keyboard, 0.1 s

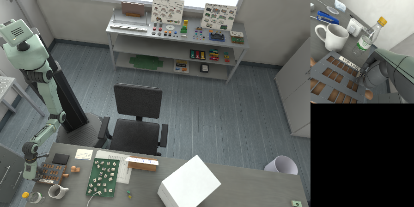R -753 1443 298, 0 100 0, -17 0 -98, 8, tips 20 37 149, 21 73 150, 8 54 76, -13 52 67. Base. Camera 1500, 4 84 55, 100 -5 0

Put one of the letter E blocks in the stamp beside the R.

> thumb 0 -2 0 index 0 1 -1
